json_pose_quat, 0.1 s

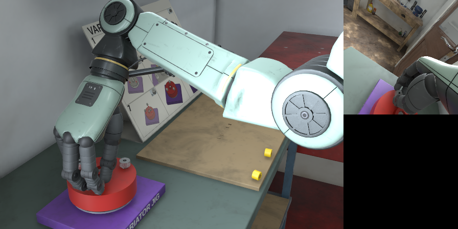R 611 23 895, 0 0 -100, 2 100 0, 10, tips 20 42 148, 31 71 150, 7 71 149, -14 51 67. Camera 238 451 1278, 44 -79 -43, -88 -48 0
{"arm": {"position": [0.611, 0.023, 0.895], "rotation": [0.000, -0.009, -1.000, -0.002], "gripper": 0.010, "thumb": [0.020, 0.042, 0.148], "index": [0.031, 0.071, 0.150], "middle": [0.007, 0.071, 0.149], "ring": [-0.014, 0.051, 0.067]}}

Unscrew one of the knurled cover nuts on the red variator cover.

{"arm": {"position": [0.612, 0.024, 0.894], "rotation": [0.000, -0.011, -1.000, -0.001], "gripper": 0.000, "thumb": [0.020, 0.044, 0.148], "index": [0.031, 0.070, 0.150], "middle": [0.007, 0.070, 0.149]}}
